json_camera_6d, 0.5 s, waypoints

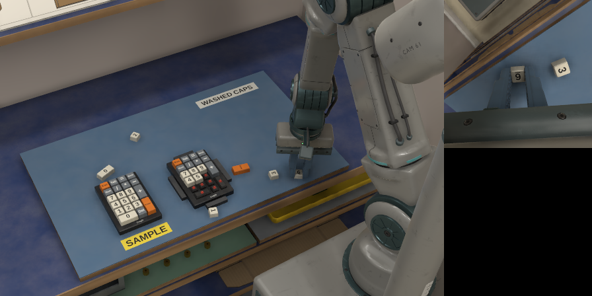R 163 48 1456, -3 69 72, -100 -3 -1, 16. Camera 1104, 3 -70 -72
{"arm": {"position": [0.163, 0.048, 1.456], "rotation": [-0.015, 0.719, -0.694, -0.999, -0.030, -0.011], "gripper": 0.016}}

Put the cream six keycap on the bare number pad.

{"arm": {"position": [0.161, 0.033, 1.440], "rotation": [-0.005, 0.721, -0.693, -0.999, -0.027, -0.020], "gripper": 0.000}}
